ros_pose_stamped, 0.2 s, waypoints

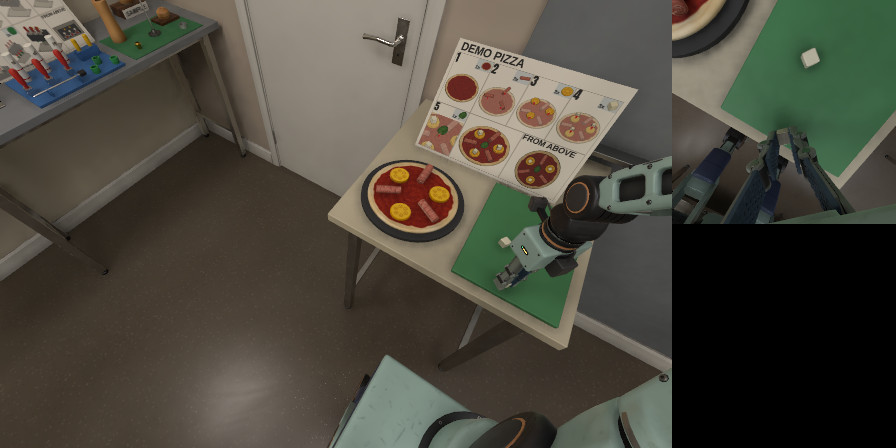R 411 16 49, -1 0 -100, 74 -67 -1, 18. Base. Camera -21 175 673, 46 31 -83, 56 -83 0
pose: {position: {x: 0.4114, y: 0.0161, z: 0.0493}, orientation: {x: -0.914, y: -0.405, z: 0.003, w: 0.003}}
gripper: {position: 0.0175}
base: {forward: 0.0000, left: 0.0000, turn_left: 0.000}

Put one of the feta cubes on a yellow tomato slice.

pose: {position: {x: 0.4115, y: 0.0161, z: 0.0706}, orientation: {x: -0.914, y: -0.405, z: 0.004, w: 0.003}}
gripper: {position: 0.0149}
